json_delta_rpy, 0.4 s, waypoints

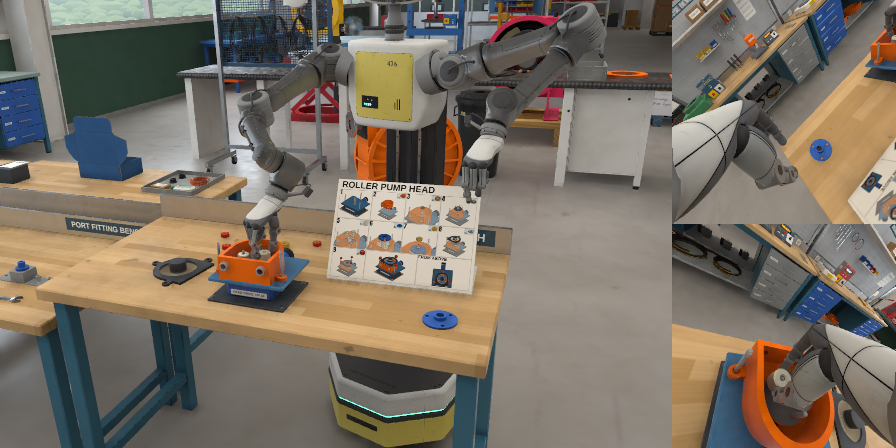R 743 4 988, 0 0 -100, 98 -20 0, 15, tips 15 29 134, 17 73 135, 7 49 68, -11 46 60. L 485 484 1160, 0 0 -100, -100 0 0, 23, tips 14 -23 134, 16 -78 135, 7 -47 80, -11 -43 71. Base. Camera 1857 1050 1638, -76 -55 -35, -58 82 -2

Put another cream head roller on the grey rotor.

{"right": {"position": {"x": 0.2, "y": 0.7, "z": -9.9}, "rotation": {"roll": 0.2, "pitch": -0.1, "yaw": 0.2}, "grip": 0.00, "thumb": {"thumb_x": -1.0, "thumb_y": 12.0, "thumb_z": -3.0}, "index": {"index_x": 1.3, "index_y": -10.9, "index_z": -2.8}, "middle": {"middle_x": 0.0, "middle_y": -0.3, "middle_z": 0.7}, "ring": {"ring_x": 0.0, "ring_y": -0.5, "ring_z": 0.2}}, "left": {"position": {"x": 0.1, "y": 0.2, "z": -0.2}, "grip": 0.23, "thumb": {"thumb_x": -0.3, "thumb_y": -0.3, "thumb_z": 0.0}, "index": {"index_x": -0.2, "index_y": -0.6, "index_z": 0.0}, "middle": {"middle_x": -0.1, "middle_y": -0.4, "middle_z": -1.1}, "ring": {"ring_x": 0.0, "ring_y": 0.0, "ring_z": 0.1}}, "base": {"forward": -0.1, "left": 0.2, "turn_left": 0.0}}
